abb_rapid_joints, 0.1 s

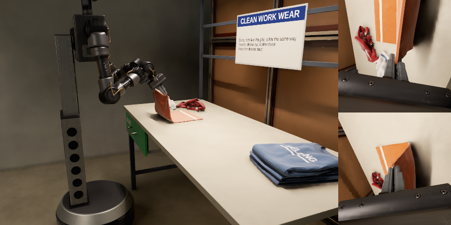R joints 1 11 -17 127 21 -92 -92, 477 -241 1030, 55 2 -83, -83 -3 -55, 3. L joints 26 12 -63 114 18 -95 -55, 479 23 1029, 54 -11 -83, -81 18 -55, 3. Torso joints 943. Base. Camera -133 -1889 1340, 35 90 -24, 93 -37 -1
T_ROB_R: MoveAbsJ [0.7,11.2,-17.2,126.6,21.0,-91.9,-92.5], vmax, fine, tool0;
T_ROB_R: g_MoveTo 2.8;
T_ROB_L: MoveAbsJ [25.7,11.6,-62.8,114.0,17.8,-94.8,-54.6], vmax, fine, tool0;
T_ROB_L: g_MoveTo 3.0;
Set_torso [943.5];
Set_base [0.0,0.0,0.0];

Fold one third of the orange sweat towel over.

T_ROB_R: MoveAbsJ [-1.8,11.5,-17.5,126.2,20.8,-93.9,-92.1], vmax, fine, tool0;
T_ROB_R: g_MoveTo 0.0;
T_ROB_L: MoveAbsJ [21.7,10.3,-61.1,113.5,18.1,-96.2,-56.8], vmax, fine, tool0;
T_ROB_L: g_MoveTo 0.0;
Set_base [0.1,0.0,0.0];
